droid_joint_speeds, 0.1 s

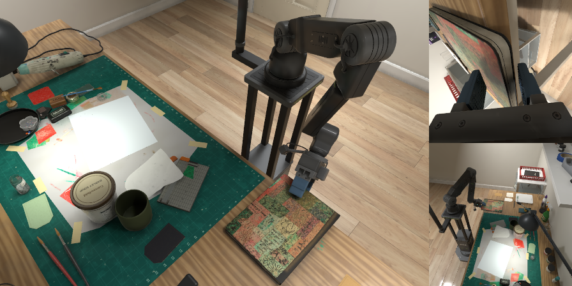R joints -59 58 141 -142 66 114, 228 255 11, 76 18 -62, -63 1 -77, 50. Camera 725 417 768, -45 -46 -76, -71 70 0

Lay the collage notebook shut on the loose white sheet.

[-0.09, 0.16, -0.05, 0.14, 0.34, 0.03, 0.47]
